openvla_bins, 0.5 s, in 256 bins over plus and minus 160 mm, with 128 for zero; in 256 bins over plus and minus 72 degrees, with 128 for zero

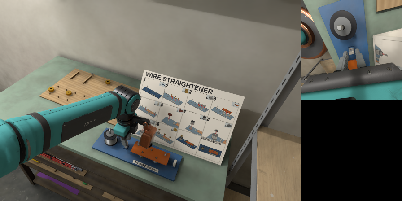R -103 165 862, -6 74 66, 38 -60 71, 23. Camera 763, 7 -74 -67

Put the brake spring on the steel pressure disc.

94 52 161 128 128 128 60
